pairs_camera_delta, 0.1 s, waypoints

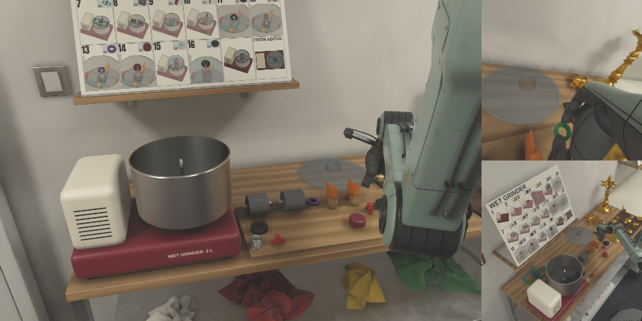R 366 59 1022, -12 83 54, 51 -41 76, 13, tips 23 33 129, 24 78 131, 8 53 79, -14 49 71. Base. Camera 562, -3 -90 -43

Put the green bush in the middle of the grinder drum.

position x=-13 y=-21 z=-16 rotation rx=-0.1 ry=+1.1 rz=-0.2 grip=-13 thumb thumb_x=+0 thumb_y=+5 thumb_z=-2 index index_x=+1 index_y=-6 index_z=-3 middle middle_x=+0 middle_y=+0 middle_z=-2 ring ring_x=+0 ring_y=+0 ring_z=-2 | base forward=+0 left=+0 turn_left=+0.0
